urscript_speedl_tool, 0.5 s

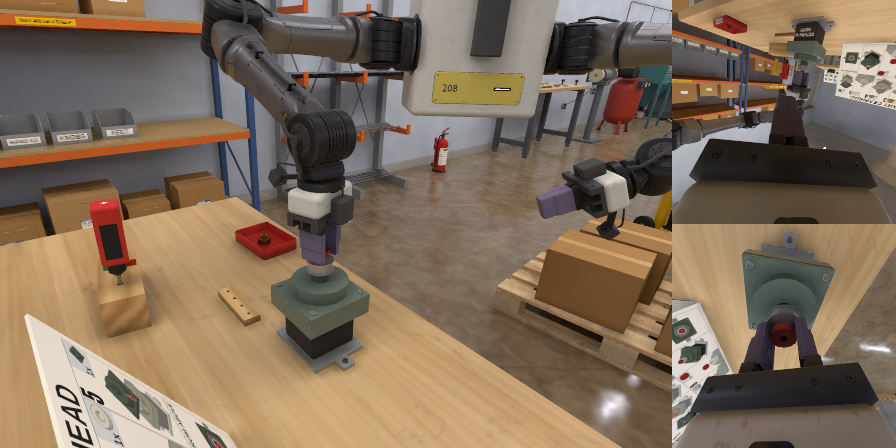R -17 287 549, 0 100 0, 55 0 84, 29. L 363 236 628, -91 42 4, -5 0 -100, 0. Base. Camera 467, 1 41 91, 100 -2 0

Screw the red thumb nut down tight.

speedl(in_tool([0.000, 0.002, 0.000, 0.01, 0.00, 2.01]), a=5) # right
rq_move(255) # right
speedl(in_tool([0.000, 0.000, 0.000, 0.00, 0.00, 0.00]), a=5) # left
rq_move(254) # left
set_base([0.000, 0.000, 0.000])
